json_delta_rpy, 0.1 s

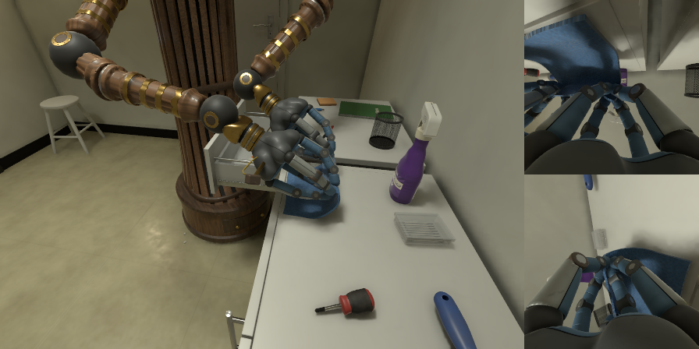R 908 -152 870, 72 50 -48, -69 39 -61, 0, tips 0 -16 177, 9 -3 181, -3 2 180, -22 -2 179. L 798 -42 877, 81 34 -47, -58 52 -63, 1, tips 0 8 179, 10 0 181, -3 -13 179, -13 -4 178. Camera 1188 -504 1223, -67 45 -59, 56 83 -1

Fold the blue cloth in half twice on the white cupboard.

{"right": {"position": {"x": -3.2, "y": -2.4, "z": -3.5}, "rotation": {"roll": 0.0, "pitch": 0.3, "yaw": 0.0}}, "left": {"position": {"x": -2.6, "y": -2.7, "z": -3.6}, "grip": 0.00}}
